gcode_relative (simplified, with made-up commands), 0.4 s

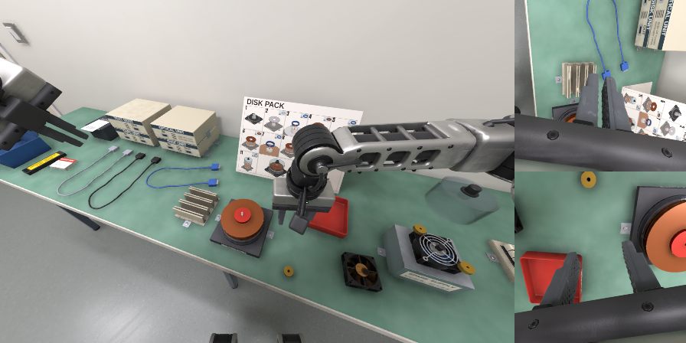R 324 -86 162, 0 0 -100, 7 100 0, 48. L 399 351 344, 48 0 -88, 80 -41 44, 6. Base. Head 0 46. Camera 121 0 534, 70 0 -72, 0 -100 0

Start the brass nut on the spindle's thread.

T2 G91 G1 X0.0 Y0.0 Z0.0 A0.0 B0.0 C0.0 S8.2
M100 (base) -34.8 0.0 0.0
